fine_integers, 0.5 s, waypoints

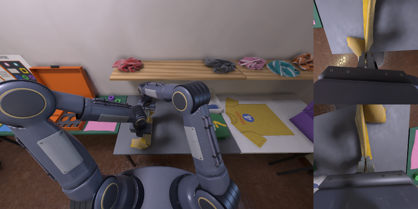R 492 66 174, -7 1 -100, 12 99 0, 4. L 341 85 174, 7 -1 -100, -13 -99 0, 4. Base. Head 0 48. Camera 52 1 772, 67 0 -74, 0 -100 0
49225,6585,17363,-1882,-30637,-68,416,34102,8512,17369,31323,-2027,1070,420,0,0,0,19,8368

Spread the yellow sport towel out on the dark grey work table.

49278,788,10991,-1861,-30671,-56,198,33909,2703,10931,31307,-1995,1065,220,1,16,0,45,8361
